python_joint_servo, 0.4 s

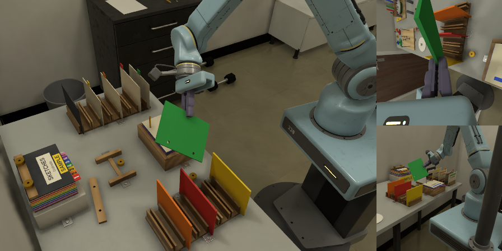R joints 20 35 -8 113 46 78 66, 542 -60 980, 31 75 -59, 40 -66 -63, 3. Torso joints 518. Base. Camera 806 508 1507, -32 -67 -67, -92 39 5
arm.servo_j([0.341, 0.603, -0.145, 1.964, 0.811, 1.363, 1.152])
arm.gripper.move(0.003)
torso.move(0.518)
base.move(0.000, 0.000, 0.000)

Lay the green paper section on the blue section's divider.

arm.servo_j([0.527, 0.720, -0.115, 2.109, 1.086, 1.527, 1.049])
arm.gripper.move(0.000)
